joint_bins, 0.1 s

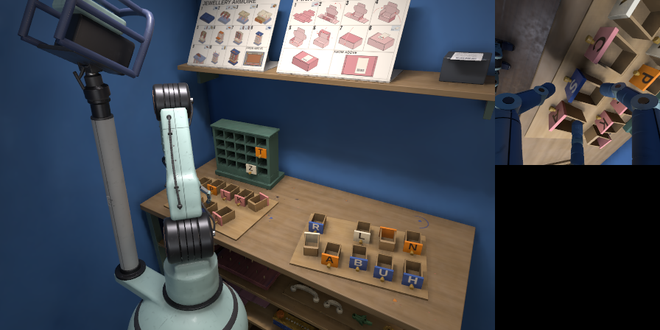R joints -50 29 116 -44 26 91, 352 337 95, 31 -1 -95, 95 -5 31, 71, tips 0 -44 147, 37 22 146, -38 22 146. Torso joints 307. Base. Camera -458 -532 871, 71 52 -47, 56 -82 -6

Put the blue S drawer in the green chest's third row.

129 132 128 122 125 133 128 128 128 128 128 128 128 128 128 128 128 128 128 128
